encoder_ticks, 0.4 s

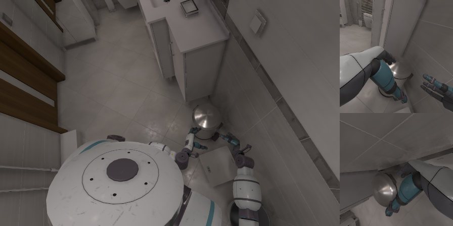R joints 27 37 -17 99 60 -36 93, 634 -218 460, 35 91 -24, 48 -39 -78, 119, tips 21 -14 152, 30 130 154, 6 130 155. L joints 48 27 -75 114 -41 -79 143, 525 -76 512, 55 -52 -65, -71 -70 -4, 119, tips 21 14 152, 30 -128 154, 6 -130 155. Torso joints 287. Camera 237 -117 1679, 28 27 -92, 47 -88 -11
2359,2474,1852,3175,2732,1643,3106,119,21,-14,152,30,130,154,6,130,155,2593,2354,1190,3350,1583,1147,3677,119,21,14,152,30,-128,154,6,-130,155,287

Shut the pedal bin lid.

done
